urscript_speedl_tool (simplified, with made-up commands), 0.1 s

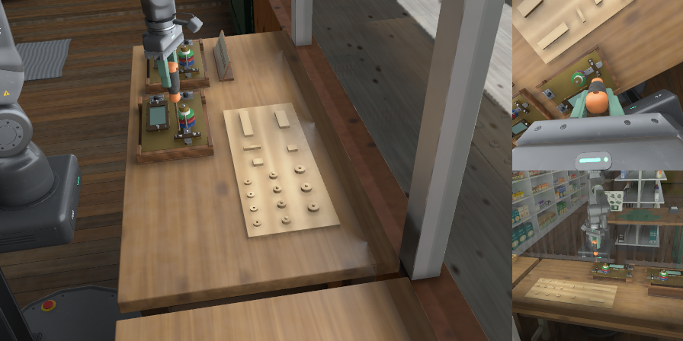R -233 613 1166, 0 100 1, -31 1 -95, 31. Base. Camera 815, -3 61 79, 100 4 0

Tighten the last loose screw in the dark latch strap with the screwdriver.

speedl(in_tool([-0.002, 0.003, 0.004, 0.00, -0.01, -2.17]), a=5)
rq_move(255)
set_base([0.000, 0.000, 0.00])
